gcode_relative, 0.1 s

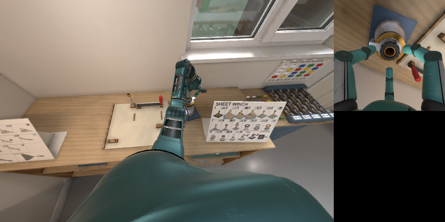R 532 -343 195, 0 0 -100, 20 98 0, 64, tips 0 -40 152, 35 20 152, -35 20 152. Base. Camera 97 -24 768, 53 -19 -83, -33 -94 0

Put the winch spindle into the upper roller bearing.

G91 G1 X2.8 Y3.3 Z1.5 A0.0 B0.0 C0.8 S61.1
M100 (thumb) 0.0 2.5 0.0
M100 (index) -2.4 -1.5 0.0
M100 (middle) 2.6 -2.3 0.1
